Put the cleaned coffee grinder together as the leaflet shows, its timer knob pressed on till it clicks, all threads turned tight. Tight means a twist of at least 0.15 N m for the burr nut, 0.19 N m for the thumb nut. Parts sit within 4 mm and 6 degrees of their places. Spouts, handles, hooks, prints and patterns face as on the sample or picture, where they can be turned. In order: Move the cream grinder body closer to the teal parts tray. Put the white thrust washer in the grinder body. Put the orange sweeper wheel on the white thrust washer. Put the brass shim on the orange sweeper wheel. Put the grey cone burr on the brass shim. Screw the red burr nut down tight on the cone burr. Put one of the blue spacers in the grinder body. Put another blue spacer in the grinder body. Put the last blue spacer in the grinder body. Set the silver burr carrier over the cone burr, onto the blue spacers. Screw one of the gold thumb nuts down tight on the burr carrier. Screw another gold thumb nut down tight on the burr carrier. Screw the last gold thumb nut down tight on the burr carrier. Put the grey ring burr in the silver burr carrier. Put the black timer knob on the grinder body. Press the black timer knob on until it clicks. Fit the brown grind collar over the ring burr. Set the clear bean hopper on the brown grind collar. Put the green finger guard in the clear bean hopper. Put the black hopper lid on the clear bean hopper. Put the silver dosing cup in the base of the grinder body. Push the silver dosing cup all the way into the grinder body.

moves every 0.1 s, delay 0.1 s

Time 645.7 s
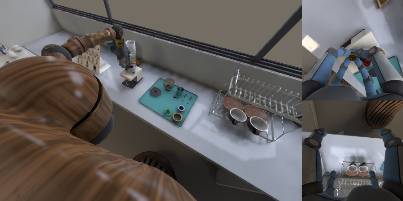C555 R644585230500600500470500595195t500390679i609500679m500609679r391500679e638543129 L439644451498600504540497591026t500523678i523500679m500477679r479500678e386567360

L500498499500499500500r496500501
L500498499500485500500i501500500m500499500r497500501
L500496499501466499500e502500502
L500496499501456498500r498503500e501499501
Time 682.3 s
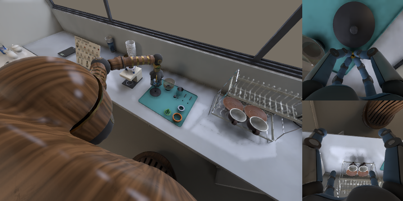C555 R643586229500600500470500595195t500390679i609500679m500609679r391500679e637543129 L513683427500600500424500435013t500518678i516500677m500485676r484501677e424593376

Lt500501500i501500500m500498501r499500500
L500502500t500502501i504500502m500496502r497500502
L499505500t500503500i505500501m500495501r496499501
L499507499r495499501
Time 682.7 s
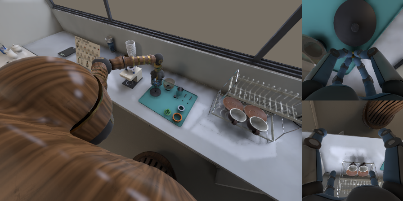C555 R643586229500600500470500595195t500390679i609500679m500609679r391500679e637543129 L514683428500600501423500436017t500520678i515501676m500483677r484501676e425593377

L499507499
Lt500503502i504499504m500500502r497499504
Li503499504m500502502
Li502499504m500503501r498499504
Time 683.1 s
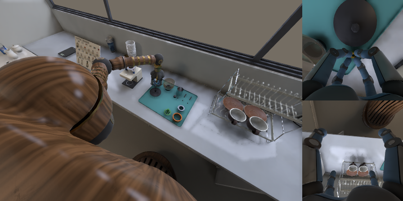C555 R644586230500600500470500595195t500390679i609500679m500609679r391500679e638543130 L514683429500600501423500436021t500522679i515501676m500481679r484501676e425593377

Li500499503m500506500r500499503
Li499499502m500506500r501499502
L498508499499500500500i498499502m500506500r502498502
Li497499501m500502499r503498501
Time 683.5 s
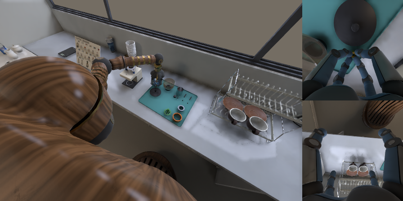C555 R644586230500600500470500595195t500390679i609500679m500609679r391500679e638543130 L514683429500600501423500436017t500523679i515501678m500486680r485502678e425593377

Li496499501r504498501
Li495499500r505498500
Li494499500r506498500
Li493499499r507499499
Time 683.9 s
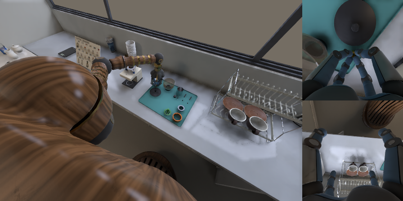C555 R644586230500600500470500595195t500390679i609500679m500609679r391500679e638543130 L514682429500600500423500436016t500523679i513501681m500487679r486501680e425593377

Li492499498r508499498
Lt500494498i490499494m500507497r510499494
Lt500489495i483499489m500514492r517498489
Lt500487494i478499486m500518490r522498486
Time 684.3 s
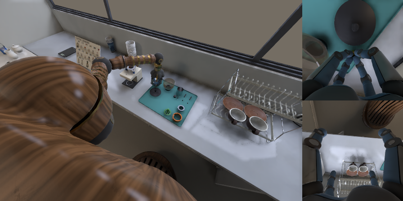C555 R644586230500600500470500595195t500390679i609500679m500609679r391500679e638543131 L514682429500600500423500436006t500517677i513501680m500492677r486502680e425593377

hold
Lt500496498m501511494
Lt500502501i486498493m501502499r514498493
Lt500505503i492498496m500497502r509498496
Lt500505502i492499496m500496501r508498496
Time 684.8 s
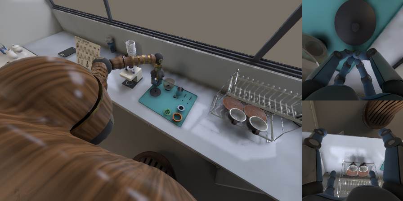C555 R644586230500600500470500595195t500390679i609500679m500609679r391500679e638543130 L514682429500600500423500436000t500515676i513502680m499495675r486502680e425593377

Lt500501500i489499494m500500499r511498494
Lt500495497i483499490m500506495r517499490
Lt500492495i479499487m500511493r522499487
hold
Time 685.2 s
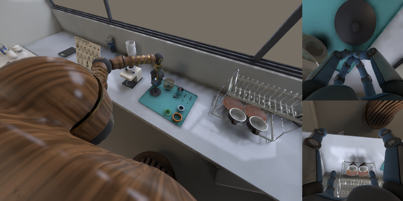C555 R644586230500600500470500595195t500390679i609500679m500609679r391500679e638543130 L514682429500600500423500436000t500513675i513502680m499496674r486502680e425593377

Lt500498499i482499490m499506497r518499490
Lt500505503i492499496m499496502r509499496
Li493499497r508499497
Lm500496502r508499496
Lt500497499i487499493m500503499r514499493
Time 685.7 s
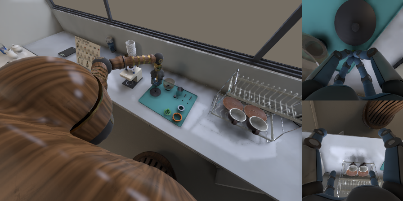C555 R644586230500600500470500595195t500390679i609500679m500609679r391500679e638543130 L514682429500600500423500436005t500517677i513502680m499493675r486502680e425593377

Lt500492496i480499488m500510494r520499488
Lt500492495i479499487m500512492r521499487
Lt500495497m500510493
Lt500502501i487499493m500501499r513499493
Lt500506503i493499497m500495503r507499497
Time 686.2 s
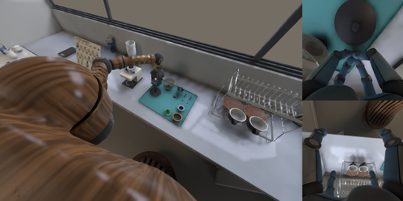C555 R644586230500600500470500595195t500390679i609500679m500609679r391500679e638543130 L514682429500600500423500436000t500513675i513502680m499496674r486502680e425593377

hold
Lt500501501i490500495m500499501r510499495
Lt500494497i484500491m500507496r516499491
Lt500491495i479499487m500512492r521499487
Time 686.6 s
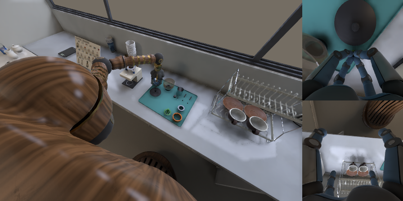C555 R644586230500600500470500595195t500390679i609500679m500609679r391500679e638543130 L514682429500600500423500436003t500515676i513502680m499493675r486502680e425593377

hold
Lt500498499i483499490m500506496r517499490
Lt500505502i492499496m500496502r508499496
Lt500505503i493499497m500495503r507499497
Lt500504502
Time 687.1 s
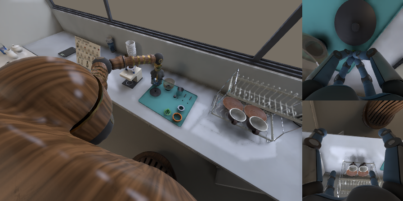C555 R644586230500600500470500595195t500390679i609500679m500609679r391500679e638543130 L514682429500600500423500436003t500516677i513502680m499494675r486502680e425593377

Lt500498499i487500493m500503498r513499493
Lt500492496i481500489m500512493r520499489
Lt500492495i479499488m500513492r521499488
Lt500495497i479499488
